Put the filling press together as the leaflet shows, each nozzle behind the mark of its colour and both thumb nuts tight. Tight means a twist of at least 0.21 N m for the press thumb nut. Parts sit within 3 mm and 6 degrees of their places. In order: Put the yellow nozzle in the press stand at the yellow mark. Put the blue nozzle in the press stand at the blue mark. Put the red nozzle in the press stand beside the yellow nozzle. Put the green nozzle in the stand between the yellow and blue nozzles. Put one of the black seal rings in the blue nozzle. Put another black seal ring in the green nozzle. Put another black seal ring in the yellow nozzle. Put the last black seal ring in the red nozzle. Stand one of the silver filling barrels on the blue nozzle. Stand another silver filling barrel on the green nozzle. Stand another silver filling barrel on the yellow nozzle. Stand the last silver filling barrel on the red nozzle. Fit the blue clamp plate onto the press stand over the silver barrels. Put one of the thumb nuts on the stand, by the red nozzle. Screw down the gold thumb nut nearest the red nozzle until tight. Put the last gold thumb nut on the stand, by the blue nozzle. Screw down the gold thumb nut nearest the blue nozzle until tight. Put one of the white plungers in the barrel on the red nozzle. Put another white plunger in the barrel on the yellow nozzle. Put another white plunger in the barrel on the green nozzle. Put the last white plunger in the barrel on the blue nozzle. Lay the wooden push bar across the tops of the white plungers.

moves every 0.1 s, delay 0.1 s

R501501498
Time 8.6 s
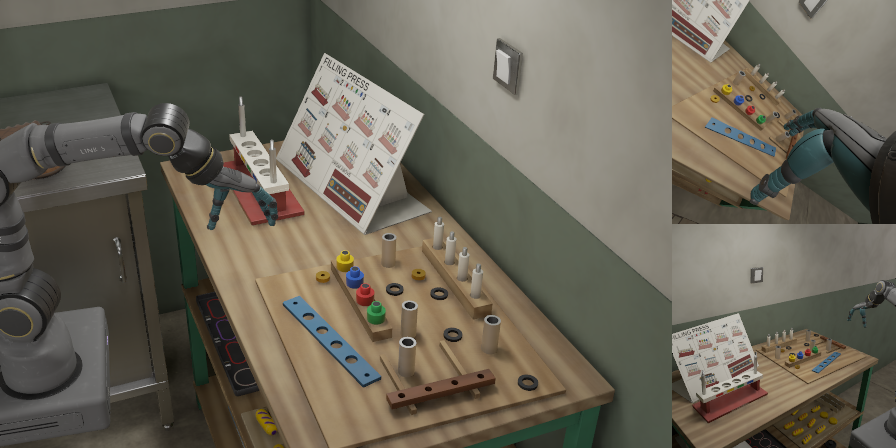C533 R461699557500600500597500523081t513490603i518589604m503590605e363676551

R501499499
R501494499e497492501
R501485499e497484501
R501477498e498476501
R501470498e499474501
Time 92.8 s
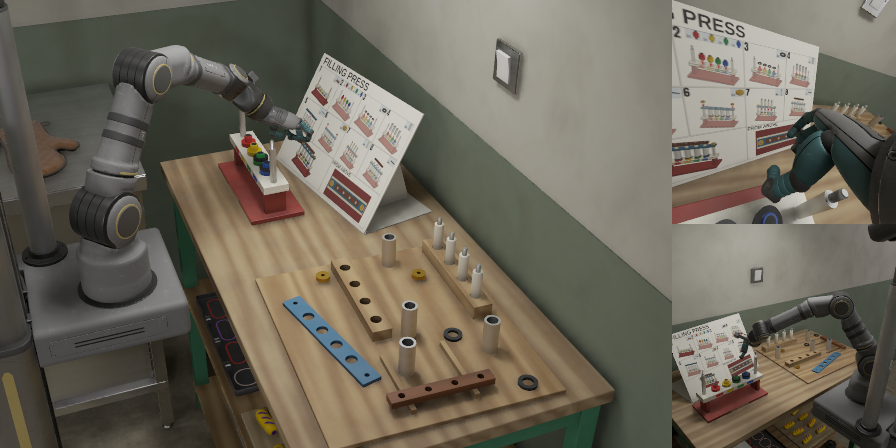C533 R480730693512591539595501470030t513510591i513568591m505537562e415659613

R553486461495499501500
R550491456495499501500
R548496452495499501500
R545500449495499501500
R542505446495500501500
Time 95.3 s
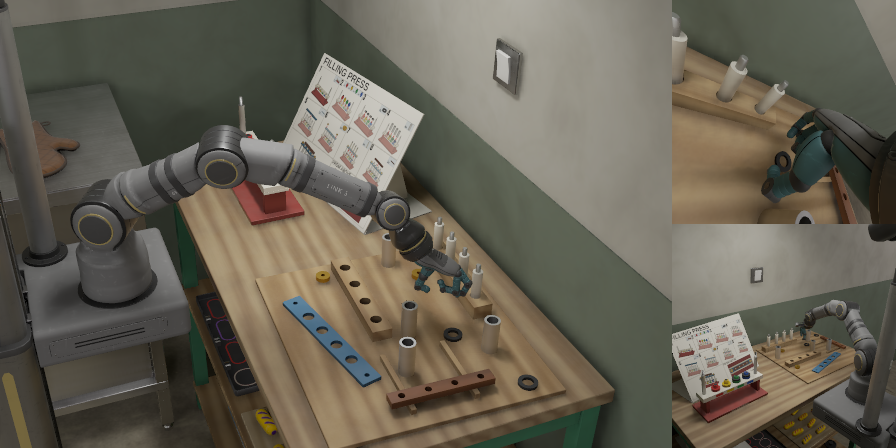C533 R554759577500600503597501476030t513510591i513568591m505537562e454684575

R514530469
R507526482
hold
R501507496
hold
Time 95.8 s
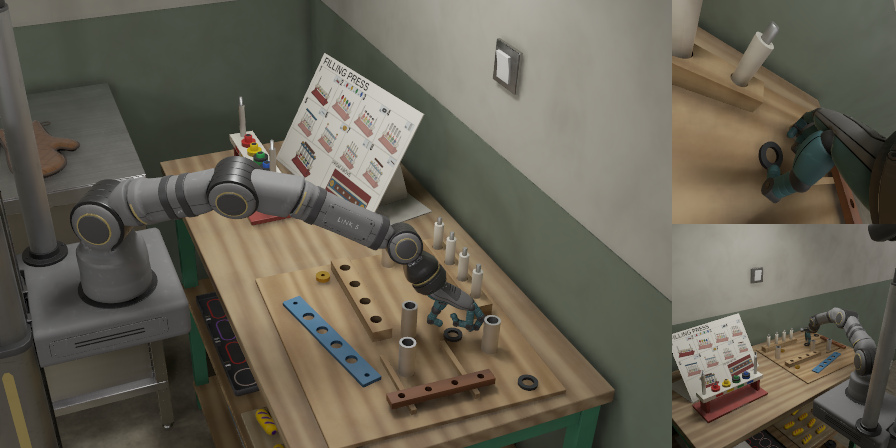C533 R557768569500600500597500476030t513510591i513568591m505537562e458694572

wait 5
R500501499
hold
hold
R499506500
R498512500500499500500
R498516500
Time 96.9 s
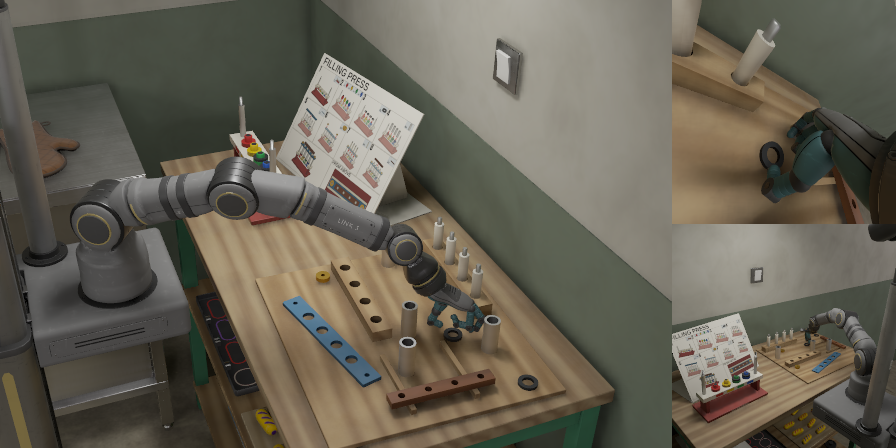C533 R557770570500600500597500476030t513510591i513568591m505537562e458694572

R499515499
R500510499
R500505499
R500504499500500501500
hold
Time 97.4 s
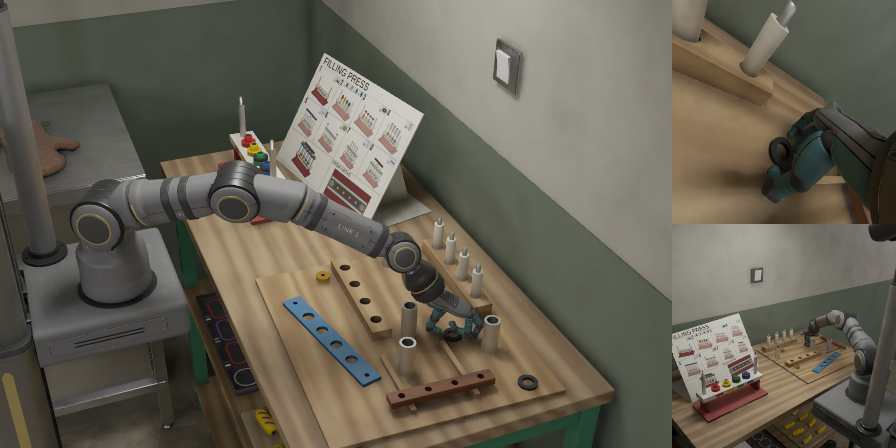C533 R557773570500600500597500477030t513510591i513568591m505537562e458696572

hold
hold
Rt501505500i501495501
hold
hold
R499504498500500500500t500504500i500495500
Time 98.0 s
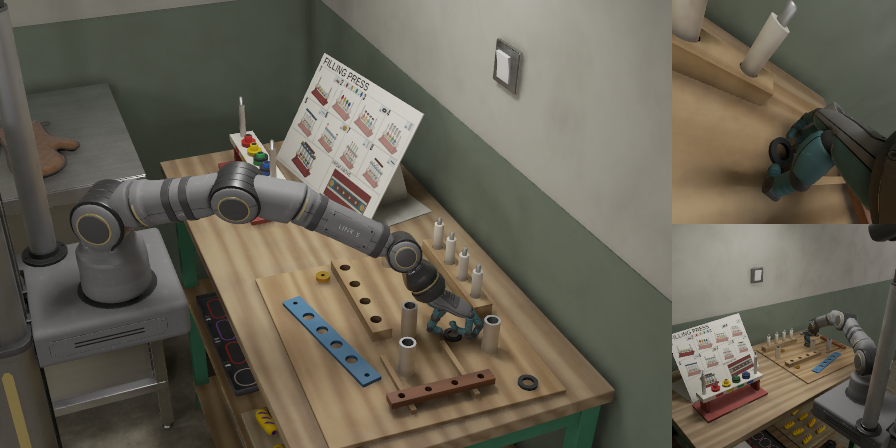C533 R557773570500600500597500477024t513514591i514565591m505537562e459696572

Ri500495500
Rt500502500
hold
Rt500502499i501496499m500500499
Rt500507498i501491497m500500497
R499503499t501512497i502487496
R499500499m500500497
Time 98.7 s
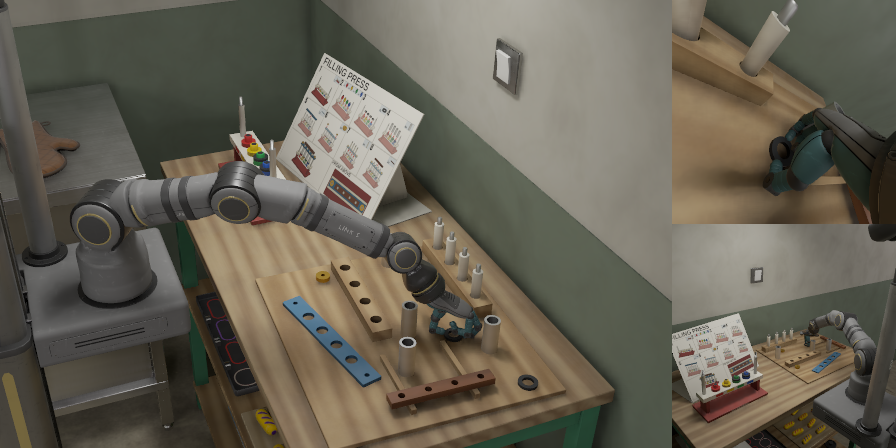C533 R557773570500600500597500477019t513517590i514560590m505537560e459696572

R499495499t501514496i502486495m500500497
R498488501
R496478506500499500500m500500497
R489472517500498500500
R481471531500497500500e485461515
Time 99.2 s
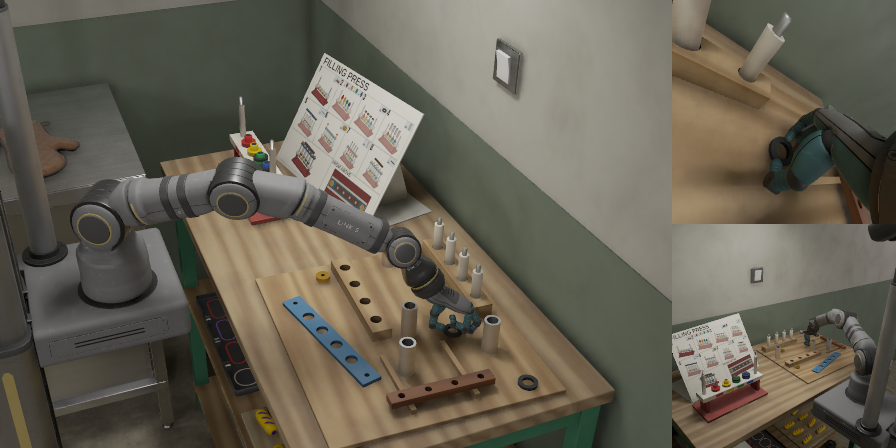C533 R556768571500600500597500477018t514517591i514560591m505537556e457691573

R474472542500497500500t501514495i503485494m500500498
R470474550500496500500
R468475553500496501500
R467476554501495501500m500501498
R467477554501495501500
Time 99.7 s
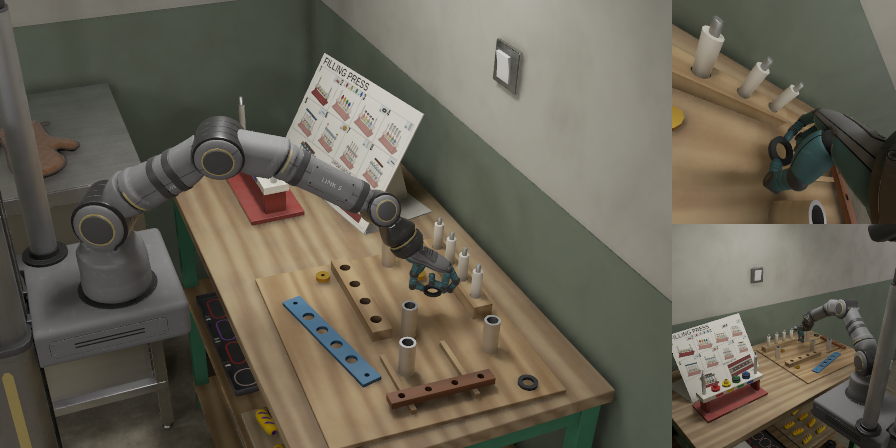C533 R545757591500600500598500482018t514517591i515560592m505537554e448673583

R467477554500495501500
R467477554500496501500
R467477555500496501500
R467477554500496500500
R467477554500495500500
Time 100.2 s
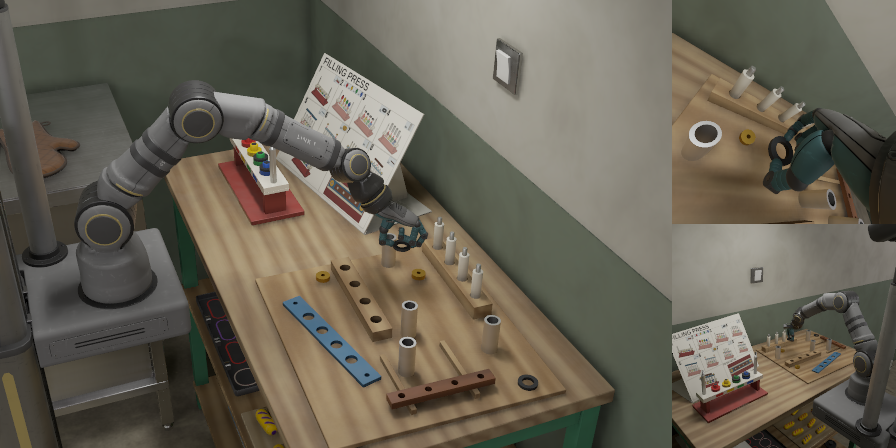C533 R531747614500600500599500489019t514517591i515560592m505538553e437663592

R467477554500495500500
R467477554501496501500e483491514
R466478554500496501500
R466479554500496501500
R465480554500495500500
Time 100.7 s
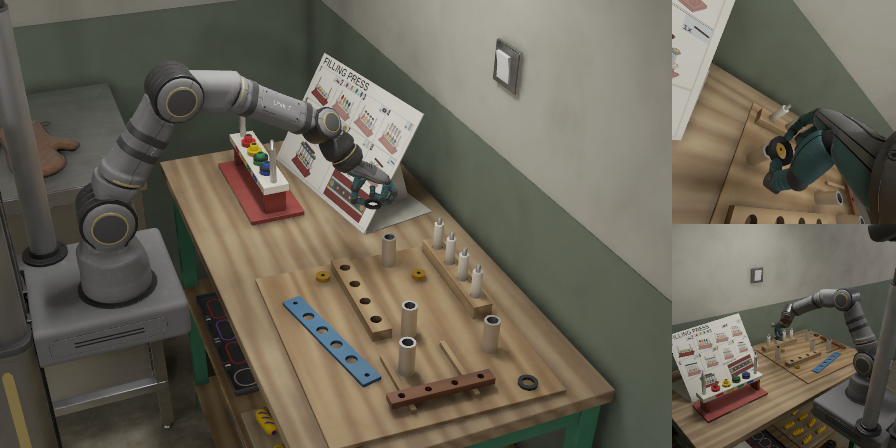C533 R517737638500600500600500495019t514517591i515560592m505538553e428658598

R464481554500495500500
R463483554500495500500
R463485554500496501500
R462486554501496500500
R461488553501496500500
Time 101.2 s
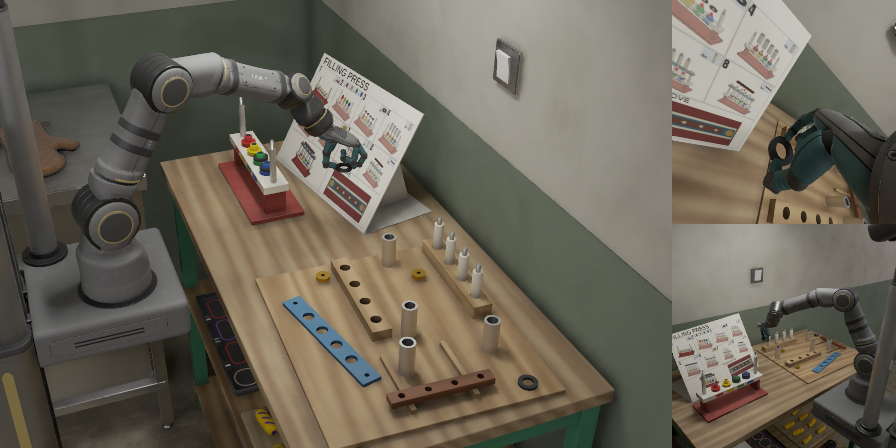C533 R502729662500600499600500502019t514517591i515560592m505538553e423658604

R459491552500495500500
R458494552500495501500
R456498551500495500500
R455502550501495500500
R453507548501495500500
